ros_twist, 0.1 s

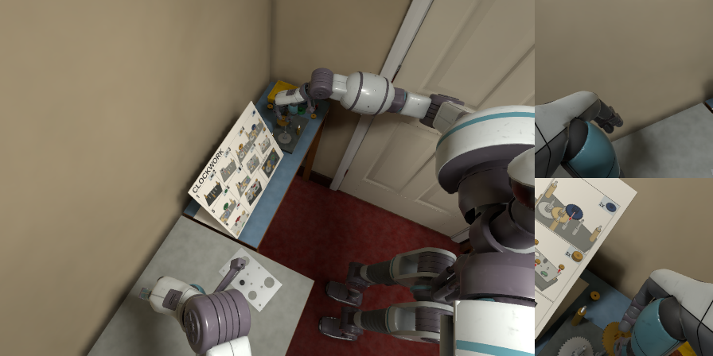R 553 -546 907, 2 -1 -100, 99 -13 3, 1, tips 21 43 153, 24 73 154, 9 55 79. L 595 249 1150, 0 0 -100, -100 0 0, 119, tips 21 14 152, 30 -130 154, 6 -130 154. Base. Camera 403 280 1897, 12 -47 -88, -96 -28 2

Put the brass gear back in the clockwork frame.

right_twist: {linear: {x: -0.016, y: 0.007, z: -0.011}, angular: {x: 0.00, y: 0.00, z: 0.00}}
right_gripper: {position: 0.000}
right_thumb: {thumb_x: 0.000, thumb_y: 0.000, thumb_z: 0.000}
right_index: {index_x: 0.000, index_y: 0.000, index_z: 0.000}
right_middle: {middle_x: 0.000, middle_y: 0.000, middle_z: 0.000}
left_twist: {linear: {x: 0.000, y: 0.000, z: 0.000}, angular: {x: 0.00, y: 0.00, z: 0.00}}
left_gripper: {position: 0.119}
left_thumb: {thumb_x: 0.000, thumb_y: 0.000, thumb_z: 0.000}
left_index: {index_x: 0.000, index_y: 0.000, index_z: 0.000}
left_middle: {middle_x: 0.000, middle_y: 0.000, middle_z: 0.000}
cmd_vel: {linear: {x: 0.000, y: 0.000}, angular: {z: 0.00}}
